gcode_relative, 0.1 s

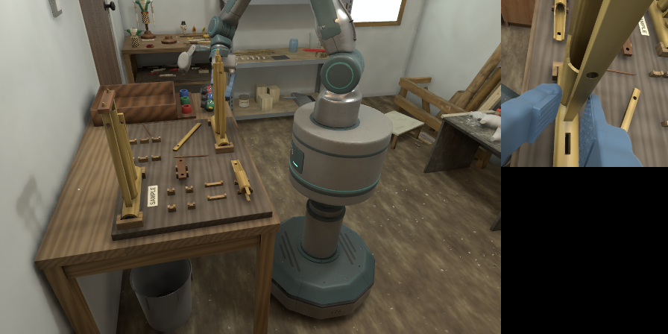R 436 -77 925, 16 66 -74, 98 -21 3, 24. Base. Camera 515 975 1356, -15 -81 -56, -98 18 2

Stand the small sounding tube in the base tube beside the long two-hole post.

G91 G1 X0.2 Y-2.4 Z0.4
